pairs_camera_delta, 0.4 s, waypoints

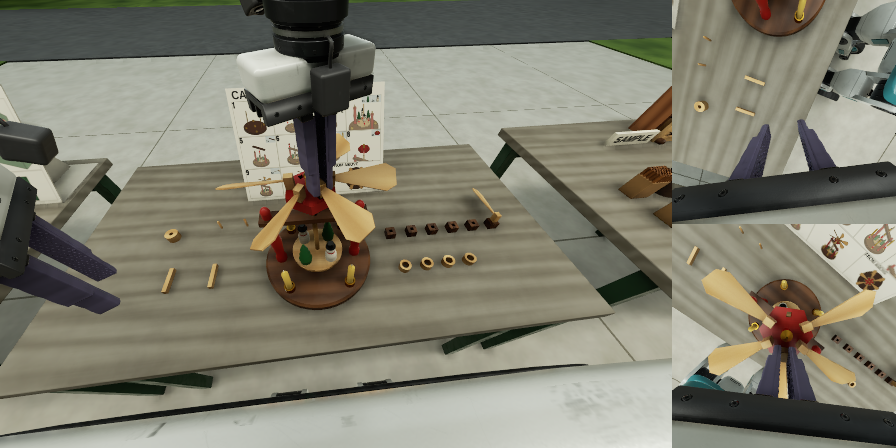R -25 -61 338, 0 62 78, 82 -45 36, 11. L -321 86 307, 0 62 78, 58 63 -51, 45. Base. Head -6 52. Camera 500, 0 -62 -78

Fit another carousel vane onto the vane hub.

R: position x=+0 y=+4 z=+5 rotation rx=+0.0 ry=-0.3 rz=-0.4 grip=-11 | L: position x=+0 y=+0 z=+0 rotation rx=+0.0 ry=+0.0 rz=+0.1 | base forward=+0 left=+0 turn_left=+0.0
